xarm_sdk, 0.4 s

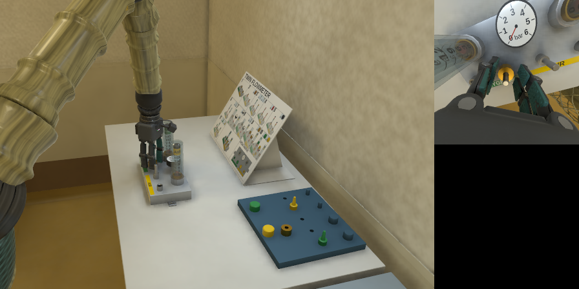R 722 89 64, 0 0 -100, -95 -32 0, 40. Base. Camera -102 -822 743, 71 54 -45, 62 -78 3
arm.set_servo_cartesian([721.9, 89.4, 64.4, 179.9, 0.1, -71.1])
arm.set_gripper_position(306)
base.move(0.0, 0.0, 0.0)

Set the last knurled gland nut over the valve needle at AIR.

arm.set_servo_cartesian([721.8, 88.8, 114.9, 179.9, 0.1, -71.1])
